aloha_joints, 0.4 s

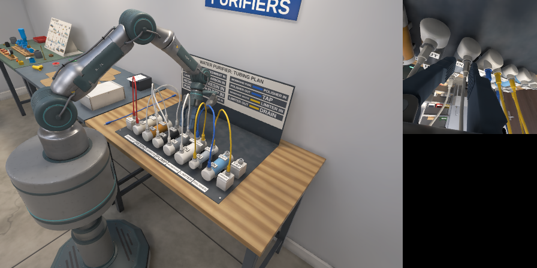R joints -4 49 87 -20 73 164, 549 -47 92, -42 -35 -83, 52 -85 9, 30. Torso joints 186. Base. Camera 56 -876 727, 46 68 -57, 84 -54 4
[-0.064, 0.860, 1.514, -0.346, 1.273, 2.867, 0.33, 0.186, 0.000, 0.000, 0.000]

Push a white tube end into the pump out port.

[-0.065, 0.868, 1.473, -0.341, 1.306, 2.855, 0.33, 0.186, 0.000, 0.000, 0.000]
